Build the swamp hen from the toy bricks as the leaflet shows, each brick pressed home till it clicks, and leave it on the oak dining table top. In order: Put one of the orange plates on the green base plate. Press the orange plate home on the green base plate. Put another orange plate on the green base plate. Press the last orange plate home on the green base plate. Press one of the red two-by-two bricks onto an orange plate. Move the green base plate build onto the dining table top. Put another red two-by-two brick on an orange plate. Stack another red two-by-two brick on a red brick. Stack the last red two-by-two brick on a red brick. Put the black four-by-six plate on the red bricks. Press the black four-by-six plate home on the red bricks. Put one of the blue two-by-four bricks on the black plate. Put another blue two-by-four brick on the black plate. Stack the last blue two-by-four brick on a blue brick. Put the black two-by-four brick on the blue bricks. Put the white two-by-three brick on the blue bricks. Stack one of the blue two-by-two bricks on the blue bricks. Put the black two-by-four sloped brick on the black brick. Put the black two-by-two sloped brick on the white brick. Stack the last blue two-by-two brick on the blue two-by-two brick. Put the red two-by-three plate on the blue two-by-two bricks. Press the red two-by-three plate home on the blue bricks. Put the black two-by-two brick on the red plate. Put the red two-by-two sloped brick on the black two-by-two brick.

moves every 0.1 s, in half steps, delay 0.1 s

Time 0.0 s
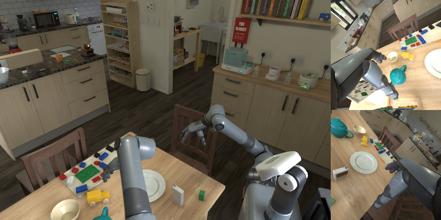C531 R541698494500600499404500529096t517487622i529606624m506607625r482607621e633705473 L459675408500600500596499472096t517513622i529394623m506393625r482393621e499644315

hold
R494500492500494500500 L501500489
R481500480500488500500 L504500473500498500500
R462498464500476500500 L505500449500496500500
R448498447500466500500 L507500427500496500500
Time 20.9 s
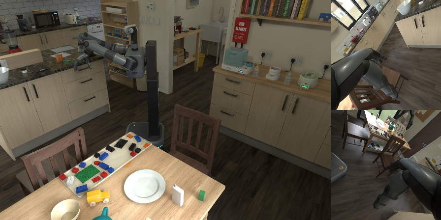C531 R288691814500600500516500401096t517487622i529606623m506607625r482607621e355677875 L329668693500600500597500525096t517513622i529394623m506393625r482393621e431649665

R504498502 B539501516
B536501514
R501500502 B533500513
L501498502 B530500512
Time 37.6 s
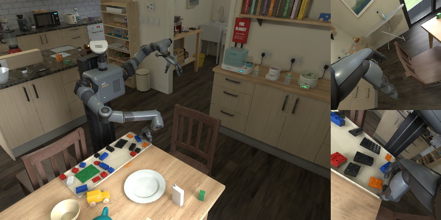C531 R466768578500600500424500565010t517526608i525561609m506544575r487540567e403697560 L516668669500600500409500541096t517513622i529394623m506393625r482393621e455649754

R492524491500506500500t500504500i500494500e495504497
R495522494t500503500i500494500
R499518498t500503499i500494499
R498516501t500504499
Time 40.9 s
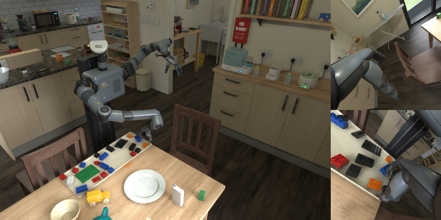C531 R465765578500600500421500562015t518524607i526568608m506544575r487540567e403696558 L516668669500600500409500541096t517513622i529394623m506393625r482393621e455649754

R494532489500510500500t500503500i500496500
R494532489500510500500t500503500i500496500
R496526493t500503500i500496500
R499524498t500503500i500496500
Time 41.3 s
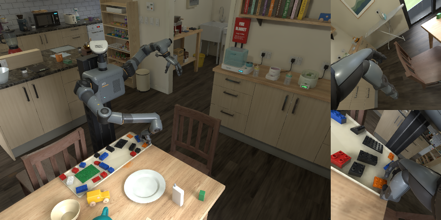C531 R464772576500600500425500566010t518527608i525563608m506544575r487540567e402698559 L516668669500600500409500541096t517513622i529394623m506393625r482393621e455649754

R502520499t500503500i500496500
R500512500t500503500i500496500
Rt500503501i500496501
Ri500496501
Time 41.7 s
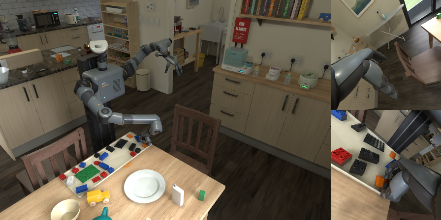C531 R464774576500600500425500566004t518531607i525558608m506544575r487540567e402700560 L516668669500600500409500541096t517513622i529394623m506393625r482393621e455649754

Rt500502501i500496501
R502508499t499503501i499496501
R504506505t499503501i499496501
R506504511t500503501i500496501
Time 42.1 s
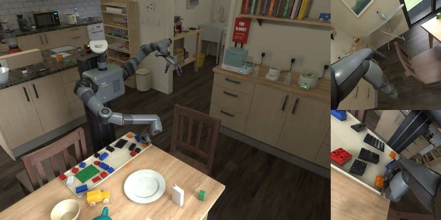C531 R464774576500600500425500566000t518534607i525553608m506544575r487540567e402700560 L516668669500600500409500541096t517513622i529394623m506393625r482393621e455649754

R506504513t500503501
R506504513t500503501
Rt499504500
R501502504t499504500
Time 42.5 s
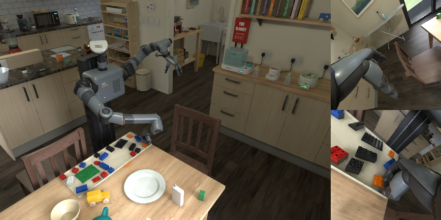C531 R465774578500600500425500566000t518537607i524550609m506544575r487540567e403700561 L516668669500600500409500541096t517513622i529394623m506393625r482393621e455649754

R500490503t499504500
R500474503t500499500i501505500
R503454503500496500500t500492500i501510499
R503444503500490500500t500487500i501515500
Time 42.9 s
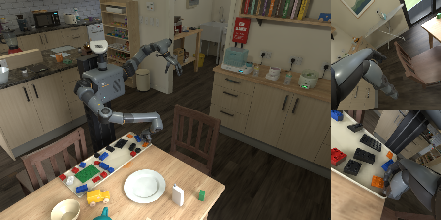C531 R466770579500600500425500566000t517539608i524553609m506544575r487540567e403699560 L516668669500600500409500541096t517513622i529394623m506393625r482393621e455649754

R501452504500490500500t500484501i502518500e506476492
R503468503500492500500t500487499i501515500e506478495
R501484502t500491500i501509500
hold
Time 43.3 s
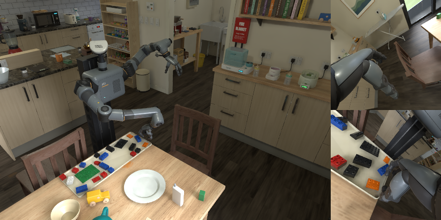C531 R466761579500600500420500561020t517522608i526572609m506544575r487540567e404695558 L516668669500600500409500541096t517513622i529394623m506393625r482393621e455649754

hold
Rt500499500
R500502500t500503500i500497500
R500506500t500505500i499495500
R500512500
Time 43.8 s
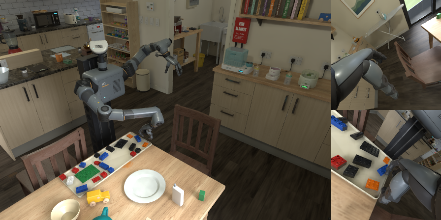C531 R466761579500600500420500561022t517520608i526573609m506544575r487540567e404694558 L516668669500600500409500541096t517513622i529394623m506393625r482393621e455649754

R500516500i499495500
R500516500i499495500
R500514500t500501500i499495500
R499514498t500502500i499495500
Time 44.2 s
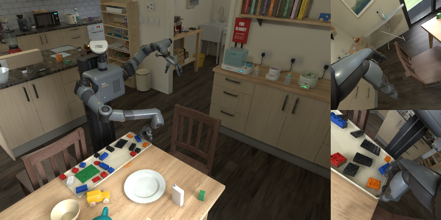C531 R466764579500600500421500561015t517524608i526566609m506544575r487540567e404696559 L516668669500600500409500541096t517513622i529394623m506393625r482393621e455649754

R496518495500502500500t500503500i499495500
R494524489500504500500t500504500i499495500
R493526488500506500500t500504500i499495500
R492524491500506500500t500504500i499495500
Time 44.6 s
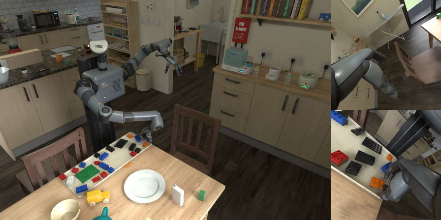C531 R465769578500600500422500562008t517527608i525560609m506544575r487540567e403697560 L516668669500600500409500541096t517513622i529394623m506393625r482393621e455649754

R495520494i499495500
R497518497t500503500i499495500
R500518500t500504500i499495500
R500516500t500504499i500495499
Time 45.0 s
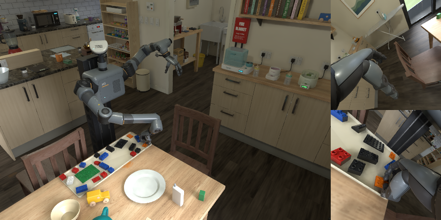C531 R465773577500600500423500564002t517531608i525554609m506544575r487540567e403699560 L516668669500600500409500541096t517513622i529394623m506393625r482393621e455649754

Rt500504500i500497500
Rt500504500
R500508500
Rt500503501
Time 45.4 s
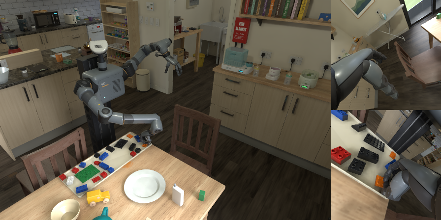C531 R465774577500600500423500564000t517536607i524550608m506544575r487540567e403700561 L516668669500600500409500541096t517513622i529394623m506393625r482393621e455649754

Rt500503501
R491506502t500503501
R484504506t500503501
R478504508t500504501
R475506510t500499500
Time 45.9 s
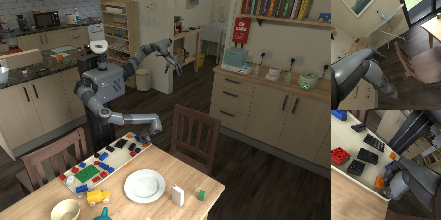C531 R463774578500600500423500564000t517538607i524550608m506544575r487540567e401700559 L516668669500600500409500541096t517513622i529394623m506393625r482393621e455649754

R473506512t501508496i499492495m500500498r500500498
R474506509t503515490i499485489m500500497r500500497
R475504508t505522486i499481484
R479504507t505520488i499483486m500500497r500500497e484496487
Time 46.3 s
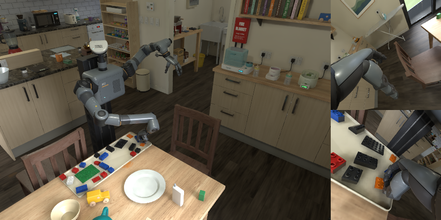C531 R458774580500600500423501564000t516540606i524548608m506544573r487540565e397701556 L516668669500600500409500541096t517513622i529394623m506393625r482393621e455649754

R493502504t505517491i499486489m500500497r500500497
R505500496t505508497i500494496m500500497
R505500491t505503500i500498499m500500497r500501498
R500500484t504499502i500502501m500500499
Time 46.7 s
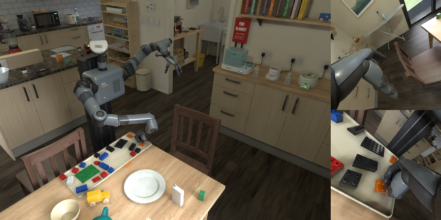C531 R456774580500600500423500564000t513545604i524546606m506544570r487540562e395701554 L516668669500600500409500541096t517513622i529394623m506393625r482393621e455649754

R495502481t505505498i500496497r500501500
R492502481t505510495i499491494
R493502482t505513493i499488492m500500499
R496502485t505508496i500493495r500500499
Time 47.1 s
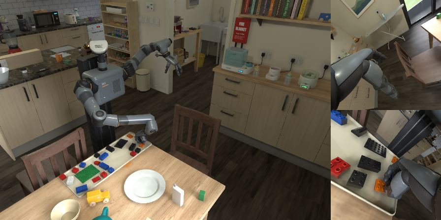C531 R456774577500600500423500564000t514544606i524548607m506544569r487541561e394700554 L516668669500600500409500541096t517513622i529394623m506393625r482393621e455649754

R498500491t504498502i500502502m500500501r500499500
R499498496t504496502i500503502m500500503r500499502
R499486498t504500500i500499500m500500504r500499504
R500470500t504503499i500497498r500500503
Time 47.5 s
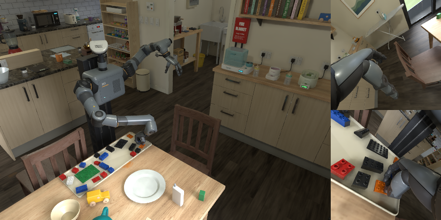C531 R455774575500600500423500564000t514543607i524549609m506544569r487541561e394700553 L516668669500600500409500541096t517513622i529394623m506393625r482393621e455649754

R502452506500496500500t502497501i500504500m500500502
R504444515500492500500t502485502i502519501m500500502r500500502
R507454515500490500500t500475501i502524500m500500503r500500502
R507470512500490500500t501479500i502524500r500500502e516474500
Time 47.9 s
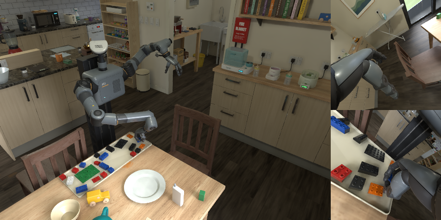C531 R456765576500600500421500562000t516539608i525555609m506544572r487540564e393697551 L516668669500600500409500541096t517513622i529394623m506393625r482393621e455649754

R505486509t501485501e513478500
Rt501493500
R498500501
hold
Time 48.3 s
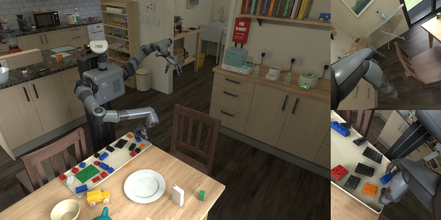C531 R457761578500600500419500558028t517516609i527578609m506544575r487540566e395693551 L516668669500600500409500541096t517513622i529394623m506393625r482393621e455649754

Rt500501499i500497500
R500504500t500504499i499495500
R500510500
R500512500t500505500i499495500
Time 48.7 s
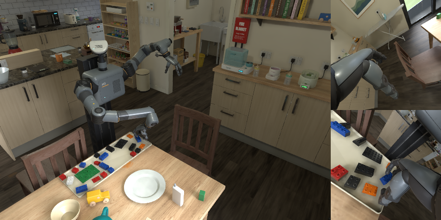C531 R457761578500600500419500558028t517516608i527576609m506544575r487540566e395693551 L516668669500600500409500541096t517513622i529394623m506393625r482393621e455649754

R500510500t500504500i499495500
R500510500i499495500
R500512500t500502500i499495500
R500512500t500502500i499495500
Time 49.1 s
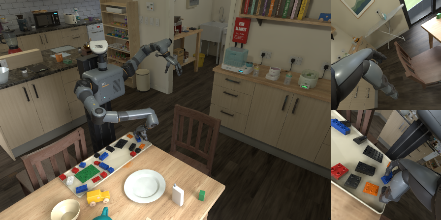C531 R457764578500600500419500558019t517521608i526570609m506544575r487540566e396695552 L516668669500600500409500541096t517513622i529394623m506393625r482393621e455649754

R500512497t500503500i499495500
R504514489500504500500t500503500i499495500
R507520484500510500500t500504500i499495500
R509524480500514500500t500504500i499495500
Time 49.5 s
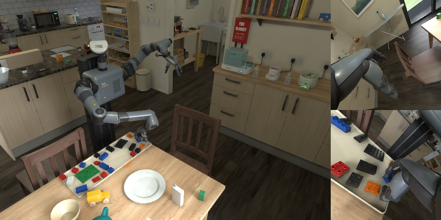C531 R457767577500600500419500559013t517524608i525564609m506544575r487540566e396696552 L516668669500600500409500541096t517513622i529394623m506393625r482393621e455649754

R509524480500514500500t500504500i499495500
R507520486t500504500i499495500
R503518495t500504500i499495500
R502518499t500504500i499495500
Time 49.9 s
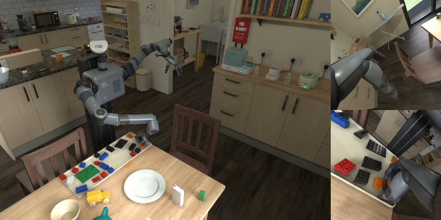C531 R459772573500600500425500566006t517529608i525558609m506544575r487540566e397698554 L516668669500600500409500541096t517513622i529394623m506393625r482393621e455649754

R499516498i499495500
R499510498t500504500i500496500
Rt500504500
Rt500504500
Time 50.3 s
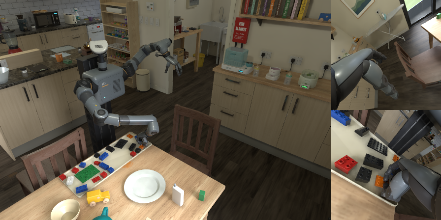C531 R459774573500600500425500566000t517533607i524551609m506544575r487540566e397699555 L516668669500600500409500541096t517513622i529394623m506393625r482393621e455649754

Rt500504500
R498508501t500504501
R493506504t500504501
R484504506
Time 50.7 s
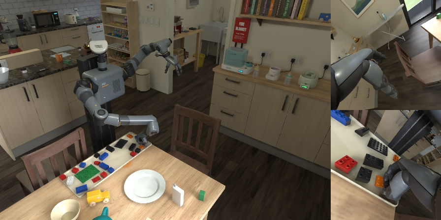C531 R459774573500600500425500566000t517538607i524550608m506544575r487540566e397699555 L516668669500600500409500541096t517513622i529394623m506393625r482393621e455649754

R478504508t500504500
R476504509t501503498i500496498
R479504509t502512493i499488492m500500497r500500498
R482504507t504519487i499482485r500500497
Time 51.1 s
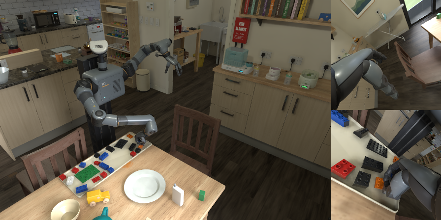C531 R455774574500600500425501566000t517539608i524550609m506544575r487540566e394699552 L516668669500600500409500541096t517513622i529394623m506393625r482393621e455649754

Rt504519488i499483486m500500497e493494495
R496500501t506519488m500500497r500500497
R500484500t505514493i499489492m500500497r500500497
R501468502t505511496i499491494
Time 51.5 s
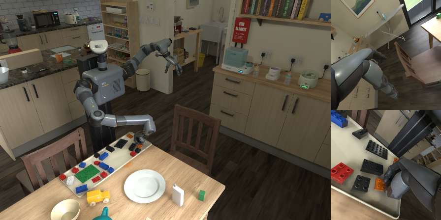C531 R453774575500600500424500566000t514543604i524547606m506544571r487541563e392699551 L516668669500600500409500541096t517513622i529394623m506393625r482393621e455649754

R507454505500494500500t504502500i500500498m500499500r500500501
R513448510500490500500t502487503i502517502m500500503r500500503
R516454510500490500500t501476502i503526502m500500505r500500505
R511468507500492500500t500476502i502522501m500500505r500500504
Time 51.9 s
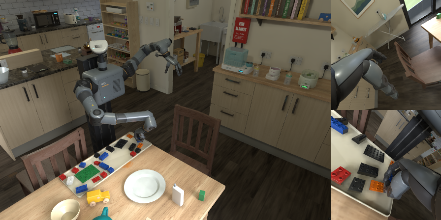C531 R455765576500600500422500563000t515541606i524551607m506543570r487540563e393695550 L516668669500600500409500541096t517513622i529394623m506393625r482393621e455649754

R505484503t501483501i501516500m500500503
Rt502492500
hold
hold
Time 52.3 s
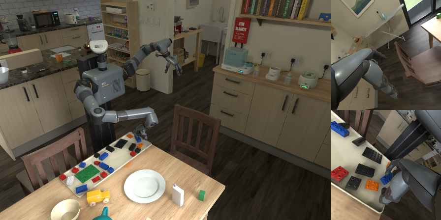C531 R456761577500600500420500560026t517517608i527576609m506544575r487540567e394694551 L516668669500600500409500541096t517513622i529394623m506393625r482393621e454649754

R495532488501494502500
R491560479500490503500
R493560485
R499544496e505512509
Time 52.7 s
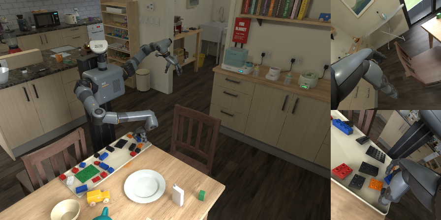C531 R455769575499600500418499557028t517516608i527577609m506544575r487540567e395698553 L516668669500600500409500541096t517513622i529394623m506393625r482393621e454649754

R499532498
R500522500
R500518500
R500514500
